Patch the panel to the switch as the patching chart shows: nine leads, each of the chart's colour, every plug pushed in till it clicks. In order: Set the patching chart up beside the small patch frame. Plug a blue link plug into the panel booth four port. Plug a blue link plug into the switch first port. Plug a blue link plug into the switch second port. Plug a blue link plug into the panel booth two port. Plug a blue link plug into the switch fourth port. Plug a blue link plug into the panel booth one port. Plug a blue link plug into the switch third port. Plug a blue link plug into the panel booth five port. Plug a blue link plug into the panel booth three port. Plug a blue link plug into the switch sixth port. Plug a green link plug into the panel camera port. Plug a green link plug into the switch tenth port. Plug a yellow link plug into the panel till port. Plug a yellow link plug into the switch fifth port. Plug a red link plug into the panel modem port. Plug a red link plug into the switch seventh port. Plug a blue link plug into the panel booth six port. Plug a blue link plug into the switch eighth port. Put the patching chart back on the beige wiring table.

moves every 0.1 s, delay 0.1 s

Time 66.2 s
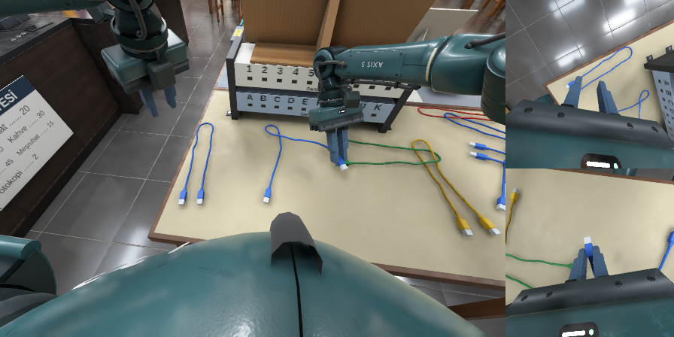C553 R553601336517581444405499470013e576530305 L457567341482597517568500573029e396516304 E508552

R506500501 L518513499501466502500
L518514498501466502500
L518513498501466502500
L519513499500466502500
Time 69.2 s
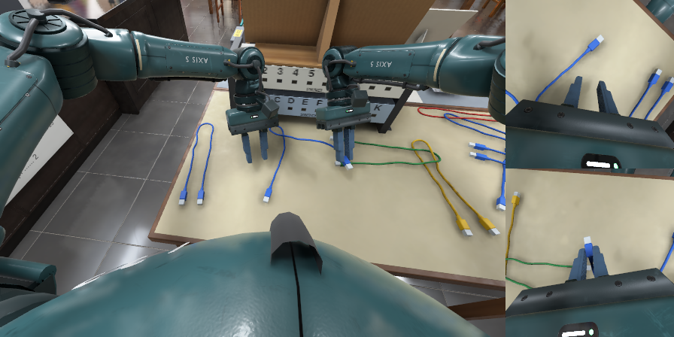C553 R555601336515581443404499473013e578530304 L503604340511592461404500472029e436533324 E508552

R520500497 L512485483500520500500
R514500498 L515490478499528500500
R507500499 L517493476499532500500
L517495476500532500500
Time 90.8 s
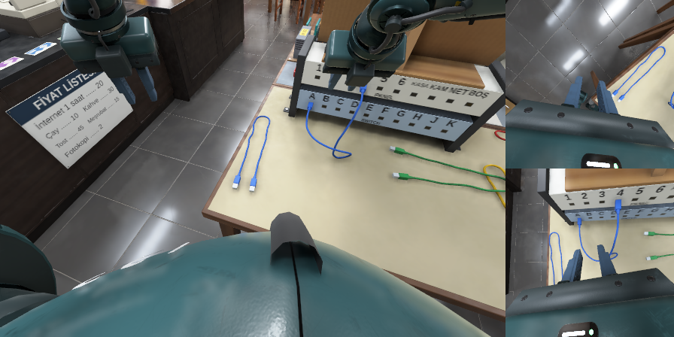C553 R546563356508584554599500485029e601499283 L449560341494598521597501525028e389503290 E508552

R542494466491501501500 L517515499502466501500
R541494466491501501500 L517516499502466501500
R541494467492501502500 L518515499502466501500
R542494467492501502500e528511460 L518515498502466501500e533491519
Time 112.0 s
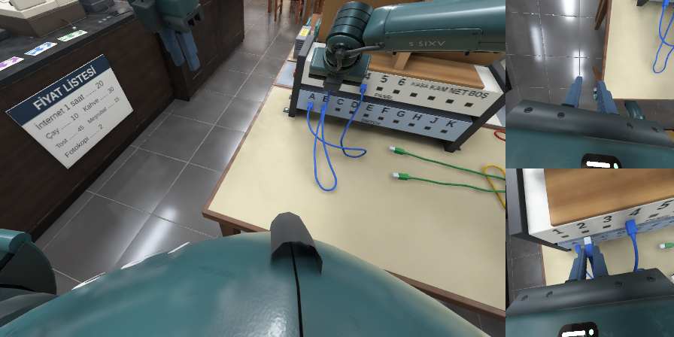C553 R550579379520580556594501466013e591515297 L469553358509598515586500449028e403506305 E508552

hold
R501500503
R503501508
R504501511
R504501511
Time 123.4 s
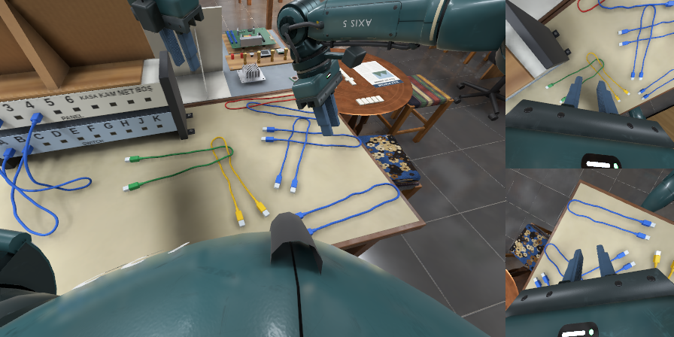C553 R543582340540586468437500422027e570517304 L469553358509598515586500449028e403506305 E508552

R494510478502535502500
R494510479502535501500
R493510479502534501500
R493509480502534501500
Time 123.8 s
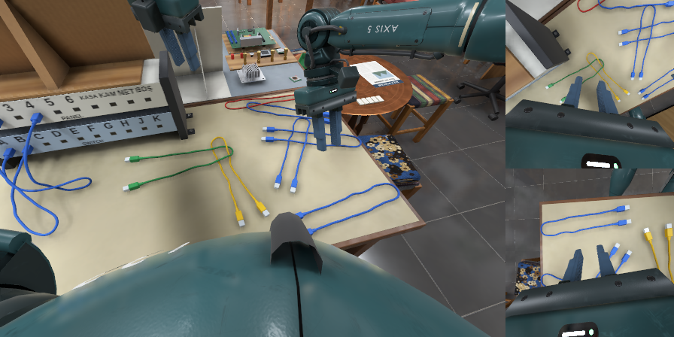C553 R540586331519588456407501462027e579518302 L469553358509598515586500449028e403506305 E508552

R494509480502534501500
R494509480502534501500
R493510480502535500500
R493509481502535500500
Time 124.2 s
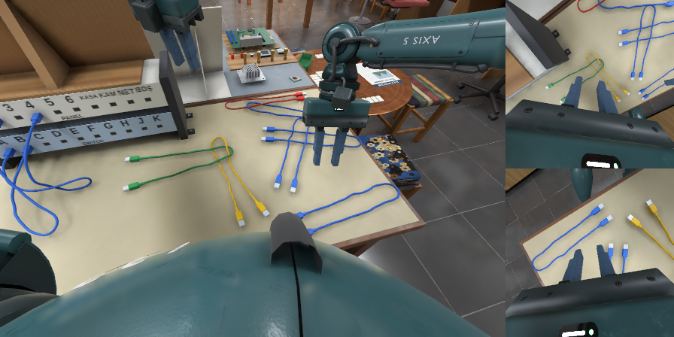C553 R537590323495589455401500511027e591519298 L469553358509598515586500449028e403506305 E508552

R494509482502534499500
R494509482502534499500
R493510481501535499500
R493511482501533499500
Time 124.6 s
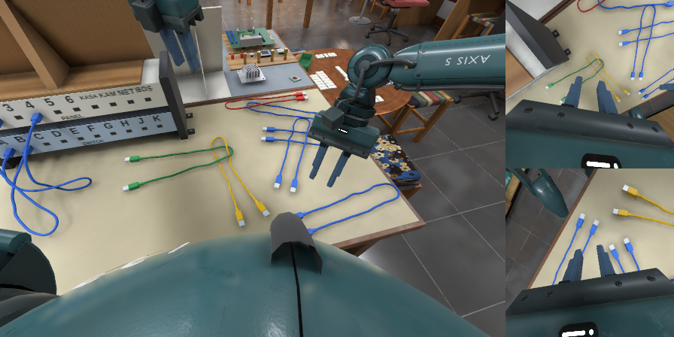C553 R534594315476591465418500558027e602518290 L469553358509598515586500449028e403506306 E508552

R492517484501526499500
R492522487501519499500
R493520491500511500500
R495514496
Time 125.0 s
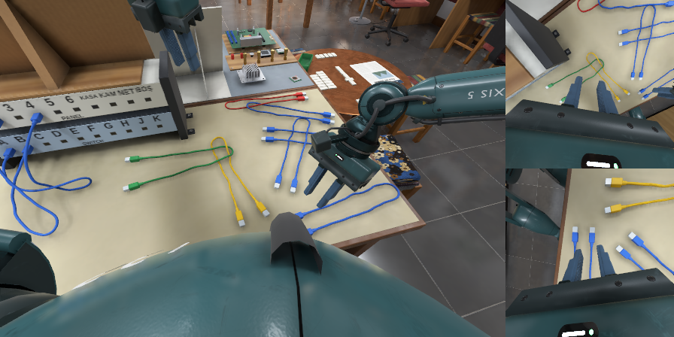C553 R531601309467591477443500582027e608517286 L469553358509598515586500449028e404506306 E508552

R498507498500500500500
hold
R500500500
hold
hold
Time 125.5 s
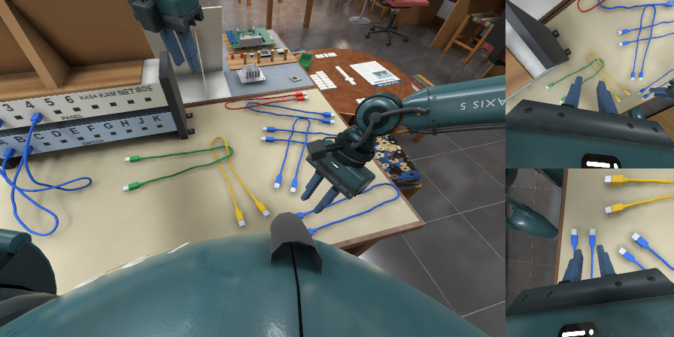C553 R530604308466591477444500583027e607519287 L469553358509598515586500449028e403506306 E508552

R499503501498500503500
R497505500496499507500
R496508500493499511500
R495510500491499513500
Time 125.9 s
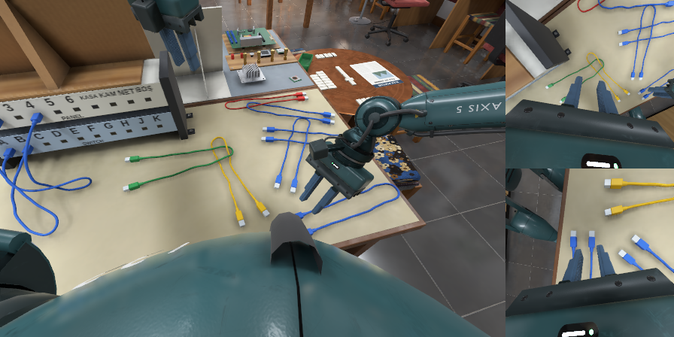C553 R529605308460588473443500582027e608522287 L469553358509598515586500449028e404506306 E508552

R495511500490499513500
R494510500491499513500
R494513498494499510500
R494517497496500506500
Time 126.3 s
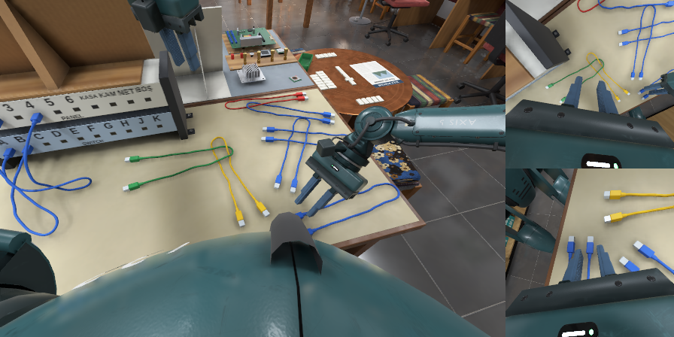C553 R527609308446575462442500582027e610534286 L469553358509598515586500449028e403506305 E508552

R494515497
R496511498
hold
R499504499500500500473
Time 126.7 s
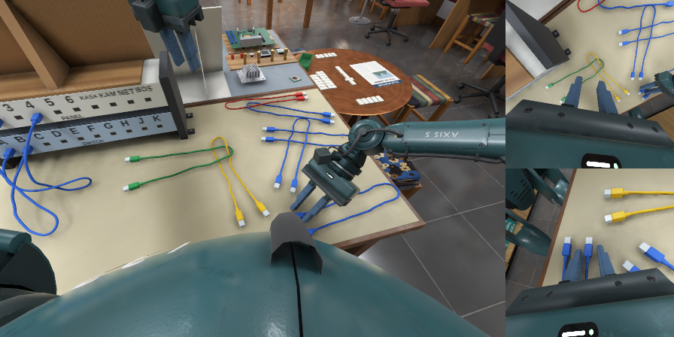C553 R525614307443572460442500582027e609540287 L469553358509598515586500449028e403506306 E508552

hold
hold
hold
hold
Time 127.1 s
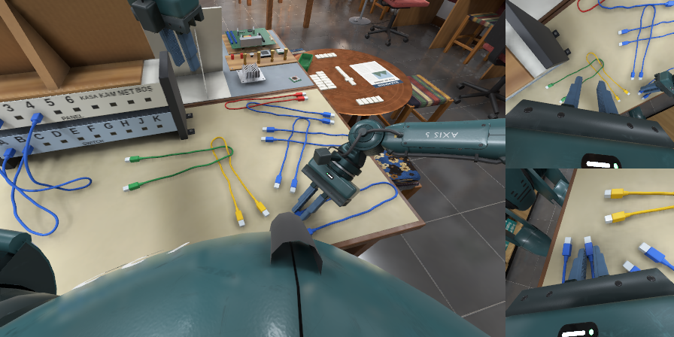C553 R525614307443571460442500582014e609540288 L469553358509598515586500449028e403506306 E508552

hold
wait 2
R500492501 L507504495501492500500
R501480504 L514509490501482500500
R500471518501503500500 L521514484502474499500
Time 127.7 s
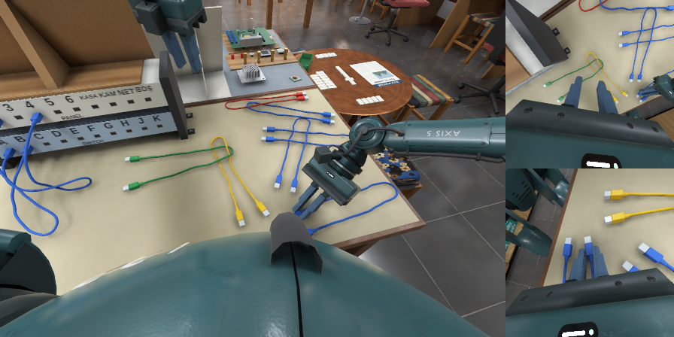C553 R525612307443572460442500582013e610539287 L470554356508598516590500456028e404506305 E508552

R497471533500506500500 L525516480503468499500
R495477544500507500500 L526518478503466499500e522486506
R494485550500508500500 L527518478503465500500
R493492552500509500500 L527518478503465500500
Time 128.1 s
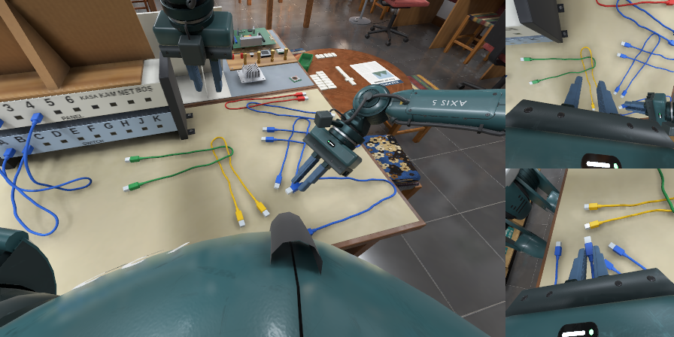C553 R524602322440572465449500586013e607535289 L480561348499598522600501500028e410502308 E508552

R493496551500509500500 L527518477503465500500
R494498545501507500500 L527518477503465500500
R495498537501506500500 L527518476502465500500e545492507
R496499526501505500500 L528518476502464501500e548493505
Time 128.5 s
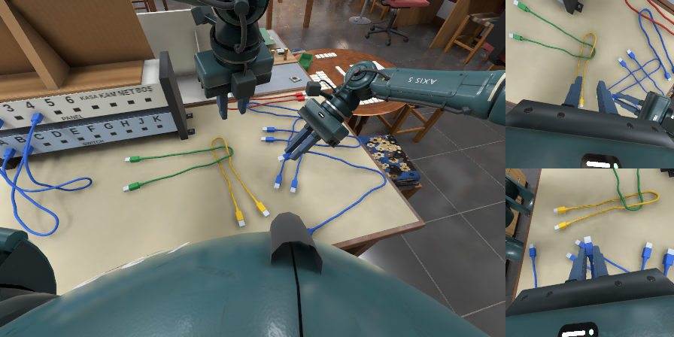C553 R521600341436572471459500591013e597537296 L492569339486596523587500549028e426498311 E508552

R498500515 L528518476502464501500e549497504
R499500506 L528518475502465502500e548502503
R500500502 L528519475501465502500e547506502
L529519475501465502500e545509500
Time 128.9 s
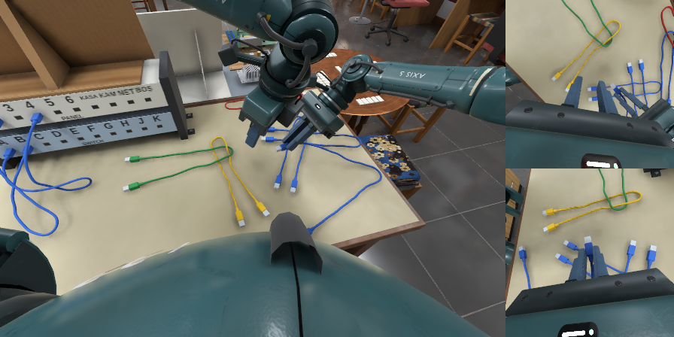C553 R521599347435572474462500592013e593538299 L503576328473595516552500585028e446496313 E508552

L529518475501465502500e543511499
L529518475501465502500e540514498
L529518476500465502500e537515497
L529519475500465502500
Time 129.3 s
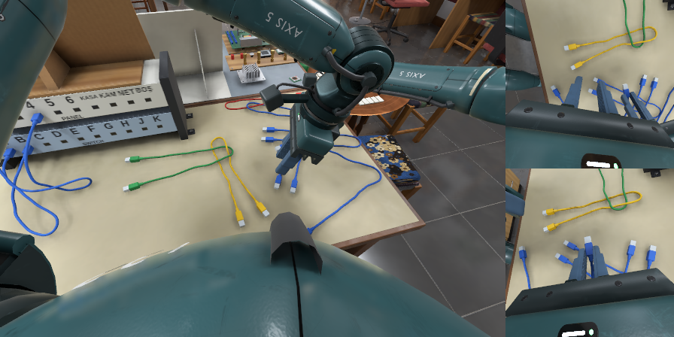C553 R521599347435572474462499592013e592538299 L515584318465594501503500600028e465501313 E508552

L530518475500465502500
L530519475499465502500e524528501
L529520476498466502500e517535505
L521524478498473502500e510534506
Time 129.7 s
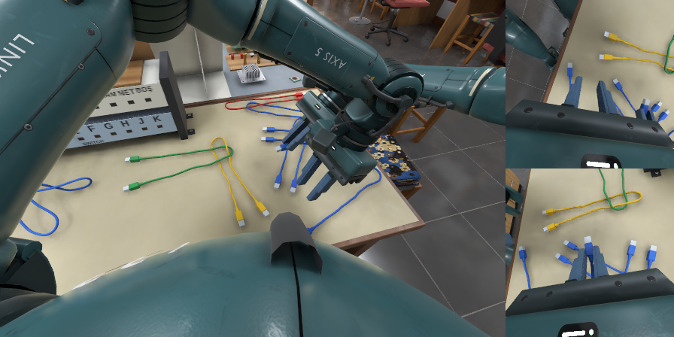C553 R521599347435572474462499592013e592538299 L528592307466592482454500589028e477509312 E508552

L512527481499481501500e507525504
L504523488500490500500e501518504
L499516494500496500500e498513504
L498508499e497507503
